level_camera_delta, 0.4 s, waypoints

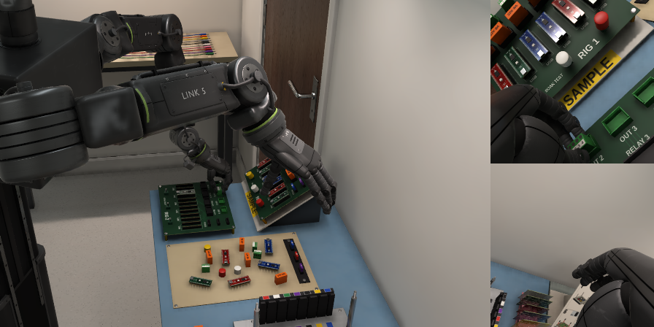R 95 517 726, 0 100 0, 97 0 -24, 81, tips 13 -10 103, 18 89 104, 3 90 105, -11 90 102, -24 88 86. L -47 980 1399, 0 100 0, -99 1 -14, 7, tips 12 -31 104, 19 -51 105, 4 -50 104, -9 -36 48, -19 -35 43. Base. Camera 1020, 2 54 84, 100 -3 0

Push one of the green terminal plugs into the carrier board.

R501500500500500500500 L500511499500500501493t503474488i498511496m500512494r500500500l500500500 B500500500
